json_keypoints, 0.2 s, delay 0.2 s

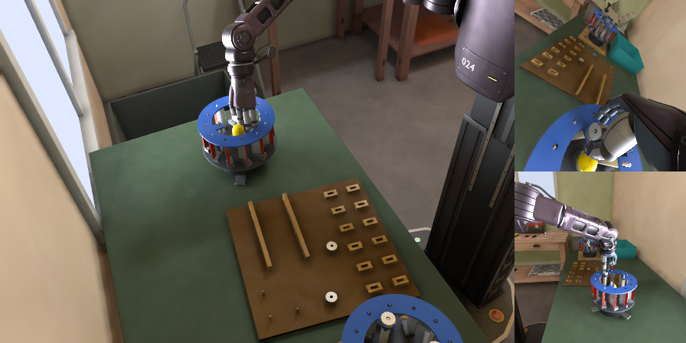R 480 -351 1039, -8 -13 -99, 51 85 -15, 39, tips 13 13 104, 20 64 105, 6 65 105, -9 34 55, -18 33 50. Base. Camera 890 504 1853, -29 -62 -73, -86 51 -9
{"arm": {"points": [488.8, -336.3, 1158.2, 464.9, -376.3, 1043.8, 494.6, -326.4, 1035.2], "thumb": [12.7, 13.4, 104.4], "index": [19.6, 64.3, 105.0], "middle": [5.7, 65.0, 105.2], "ring": [-8.6, 33.7, 55.2], "little": [-18.3, 32.6, 50.1]}, "base": [0.0, 0.0, 0.000]}

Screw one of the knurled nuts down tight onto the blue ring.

{"arm": {"points": [472.5, -334.3, 1151.4, 488.0, -377.7, 1036.8, 468.2, -323.2, 1028.4], "thumb": [12.7, 13.5, 104.5], "index": [19.6, 64.2, 105.0], "ring": [-8.6, 33.7, 55.1], "little": [-18.1, 32.5, 50.2]}, "base": [0.0, -0.1, 0.000]}
